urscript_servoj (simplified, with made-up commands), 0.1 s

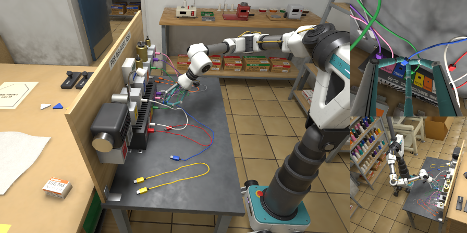R joints 49 60 -52 104 -132 67 131, 641 -299 56, 57 -2 -82, 3 100 0, 9, tips 0 -20 199, 3 5 196, -6 3 198. Torso joints 351. Base. Camera 561 629 740, 3 -77 -64, -100 -4 1
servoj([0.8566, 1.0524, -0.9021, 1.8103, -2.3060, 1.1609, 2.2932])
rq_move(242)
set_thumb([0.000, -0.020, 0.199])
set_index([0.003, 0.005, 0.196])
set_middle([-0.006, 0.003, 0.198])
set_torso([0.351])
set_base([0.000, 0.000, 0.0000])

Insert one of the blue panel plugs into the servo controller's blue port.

rq_move(255)
set_thumb([0.000, 0.002, 0.192])
set_index([-0.003, -0.008, 0.191])
set_middle([0.002, -0.013, 0.192])
set_base([0.000, 0.000, 0.0002])
